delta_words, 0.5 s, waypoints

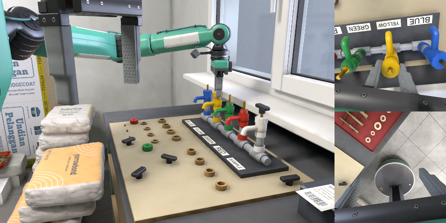R -74 59 327, 0 100 0, -41 0 -91, 110. L 184 233 1035, -1 100 -1, 2 1 100, 32. Base. Camera 403, 0 28 96, 100 2 0

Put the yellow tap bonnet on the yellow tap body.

R right 0 tipaway 0 L up 1 tipaway 0 open 11 B500500500
